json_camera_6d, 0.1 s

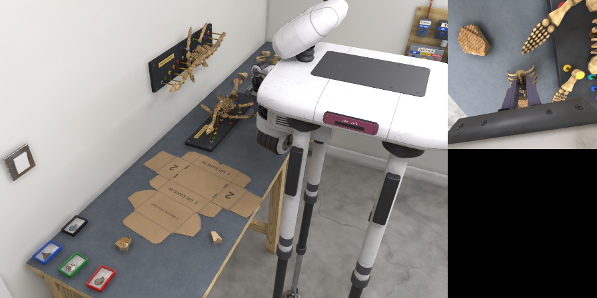R 169 -188 1931, 1 80 60, -86 -30 41, 16. Base. Camera 1062, -1 -80 -60
{"arm": {"position": [0.169, -0.188, 1.931], "rotation": [-0.509, 0.518, -0.687, -0.860, -0.297, 0.414], "gripper": 0.016}, "base": [0.000, 0.000, 0.000]}

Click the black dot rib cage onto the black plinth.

{"arm": {"position": [0.169, -0.207, 1.917], "rotation": [-0.510, 0.518, -0.687, -0.860, -0.297, 0.414], "gripper": 0.000}, "base": [0.000, 0.000, 0.000]}
